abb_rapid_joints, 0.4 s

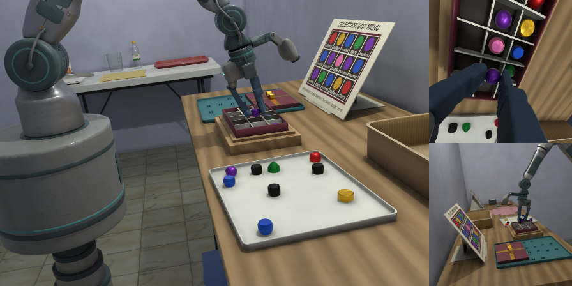R joints 20 30 115 1 21 88, 544 -186 87, 22 -7 -97, 92 -31 23, 24. Torso joints 157. Base. Camera -7 -1086 376, 39 86 -33, 89 -44 -11
MoveAbsJ [20.0,30.1,114.8,1.0,21.5,87.6], vmax, fine, tool0;
g_MoveTo 24.3;
Set_torso [156.7];
Set_base [0.0,0.0,0.0];

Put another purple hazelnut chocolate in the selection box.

MoveAbsJ [20.0,31.5,115.1,0.8,19.9,88.3], vmax, fine, tool0;
g_MoveTo 20.5;
Set_base [0.1,0.2,0.0];
